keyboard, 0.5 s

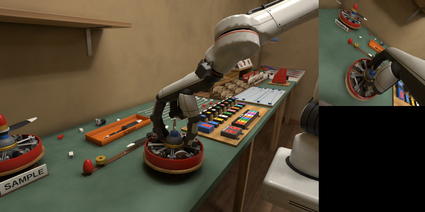R 46 248 521, 1 100 1, -78 0 62, 62, tips 21 25 177, 34 108 178, 9 108 178, -14 57 94, -30 55 85. Base. Camera 334, 0 29 96, 100 -1 0

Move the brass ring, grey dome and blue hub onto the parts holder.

> f7 x16 thumb 0 7 0 index 0 -11 0 middle 0 -10 0
